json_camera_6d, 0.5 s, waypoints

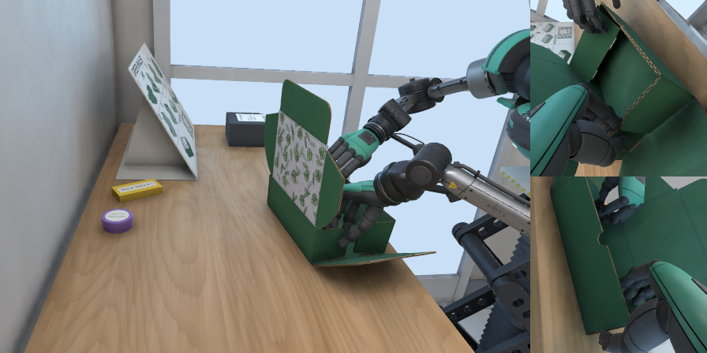R 162 11 986, -61 75 28, -39 2 -92, 53, tips 15 13 124, 21 81 125, 4 83 125, -12 81 122, -28 83 110. L 140 114 787, -42 87 26, 33 42 -85, 0, tips 15 -39 124, 20 -51 126, 4 -50 125, -13 -49 120, -27 -48 109. Base. Camera 454, 8 -91 -41
{"right": {"position": [0.162, 0.011, 0.986], "rotation": [0.694, 0.666, -0.275, -0.388, 0.024, -0.921], "gripper": 0.053, "thumb": [0.015, 0.013, 0.124], "index": [0.021, 0.081, 0.125], "middle": [0.004, 0.083, 0.125], "ring": [-0.012, 0.081, 0.122], "little": [-0.028, 0.083, 0.110]}, "left": {"position": [0.140, 0.114, 0.787], "rotation": [0.848, 0.269, 0.457, 0.326, 0.416, -0.849], "gripper": 0.000, "thumb": [0.015, -0.039, 0.124], "index": [0.020, -0.051, 0.126], "middle": [0.004, -0.050, 0.125], "ring": [-0.013, -0.049, 0.120], "little": [-0.027, -0.048, 0.109]}, "base": [0.000, 0.000, 0.000]}

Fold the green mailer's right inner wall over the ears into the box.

{"right": {"position": [0.155, 0.011, 0.989], "rotation": [0.830, 0.536, -0.157, -0.252, 0.109, -0.962], "gripper": 0.052, "thumb": [0.015, 0.013, 0.124], "index": [0.021, 0.080, 0.125], "middle": [0.004, 0.078, 0.125], "ring": [-0.012, 0.080, 0.122], "little": [-0.027, 0.082, 0.109]}, "left": {"position": [0.139, 0.119, 0.788], "rotation": [0.849, 0.263, 0.458, 0.329, 0.414, -0.849], "gripper": 0.000, "thumb": [0.021, -0.067, 0.111], "index": [0.019, -0.034, 0.118], "middle": [0.005, -0.042, 0.121], "ring": [-0.012, -0.046, 0.119], "little": [-0.027, -0.047, 0.109]}, "base": [0.000, 0.000, 0.000]}
